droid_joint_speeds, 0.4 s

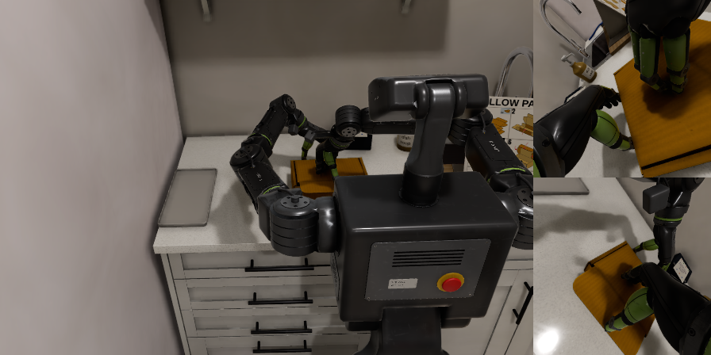R joints 96 5 -90 91 70 -80 68, 460 102 1013, -15 -6 -99, 92 35 -17, 94, tips 15 -8 124, 21 99 126, 3 103 125, -13 102 122, -27 100 105. L joints 79 21 -65 46 103 -79 -66, 615 113 973, 1 -4 -100, -7 100 -4, 80, tips 14 -1 125, 21 -97 126, 4 -95 125, -12 -97 122, -28 -98 106. Torso joints 429. Base. Camera -603 257 1744, 82 2 -56, 0 -100 -4

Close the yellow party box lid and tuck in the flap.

[0.02, 0.13, -0.17, 0.40, -0.61, 0.18, 0.44, 0.02, 0.000, 0.000, 0.000, 0.000, 0.000, 0.000, 0.003, -0.001, 0.000, 0.000, 0.000, 0.000, 0.000, 0.000, 0.000, 0.00, 0.00, 0.00, 0.00, 0.00, 0.00, 0.00, 0.15, 0.000, 0.003, 0.000, -0.001, -0.003, -0.002, 0.000, 0.000, 0.000, 0.000, 0.000, 0.000, 0.000, 0.000, 0.000, -0.003, 0.000, 0.000, 0.000]
